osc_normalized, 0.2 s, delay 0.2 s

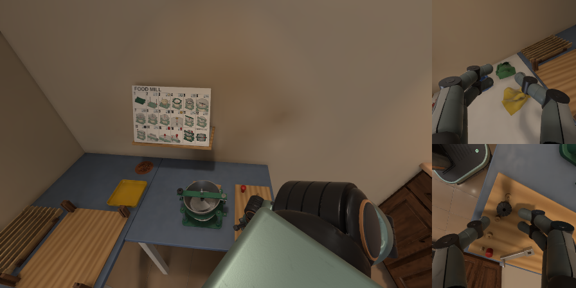R 209 -407 70, 0 0 -100, 90 -43 0, 42, tips 0 -30 145, 12 29 146, -12 29 147. L 507 367 364, 84 43 -34, 29 -87 -39, 32, tips 0 25 145, 12 -24 147, -12 -24 147. Base. Head -48 40. Camera 108 -64 896, 51 -57 -64, -75 -66 0

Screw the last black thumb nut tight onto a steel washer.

[-0.004, 0.012, -0.110, 0.000, 0.000, 0.000, 0.34, 0.000, 0.000, 0.000, 0.000, 0.000, 0.000, 0.000, -0.010, 0.000, 0.000, 0.000, 0.000, 0.000, 0.000, 0.000, 0.48, 0.000, 0.000, 0.000, 0.000, 0.000, 0.000, 0.000, 0.000, 0.000, 0.000, 0.000, 0.000, 0.000, 0.000]
